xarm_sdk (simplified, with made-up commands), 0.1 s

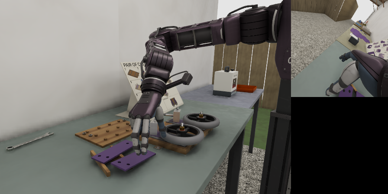R 447 -197 109, -7 16 -98, 95 31 -2, 81, tips 13 -11 103, 20 89 104, 5 90 105, -8 34 55, -18 33 50. Base. Camera 736 132 307, -61 -76 -21, -78 62 1
arm.set_servo_cartesian([447.4, -196.7, 108.7, -178.8, -9.9, 108.0])
arm.set_gripper_position(850)
arm.move_thumb(12.7, -10.6, 102.9)
arm.move_index(19.7, 89.3, 104.2)
arm.move_middle(5.5, 89.5, 105.2)
arm.move_ring(-8.4, 33.8, 55.3)
arm.move_little(-17.9, 33.0, 50.2)
base.move(0.0, 0.0, 0.0)

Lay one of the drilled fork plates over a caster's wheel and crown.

arm.set_servo_cartesian([446.7, -199.7, 106.8, -178.6, -9.3, 111.0])
arm.set_gripper_position(791)
arm.move_thumb(12.7, -2.1, 104.9)
arm.move_index(19.7, 80.3, 105.2)
arm.move_middle(5.5, 81.0, 105.2)
arm.move_ring(-8.4, 33.8, 54.9)
arm.move_little(-17.4, 33.2, 49.6)
base.move(0.1, 0.0, 0.0)
